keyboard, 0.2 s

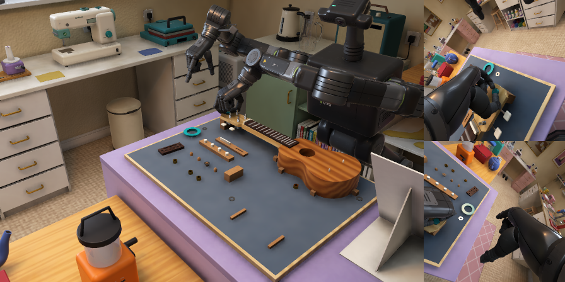R -48 508 1336, 0 100 0, -76 0 -65, 70, tips 15 -11 123, 15 106 124, 6 42 77, -10 40 66, -21 39 60. L 53 617 1234, 1 100 -3, 99 0 17, 5, tips 18 -32 107, 18 -60 108, 6 -45 63, -10 -43 56, -22 -42 51. Base. Camera 686, 0 51 86, 100 1 0

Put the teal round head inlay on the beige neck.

R> f1 s2 x1 thumb 0 5 1 index -1 -2 1 middle 0 1 -2 L> x5 thumb 0 1 0 index 0 -2 1
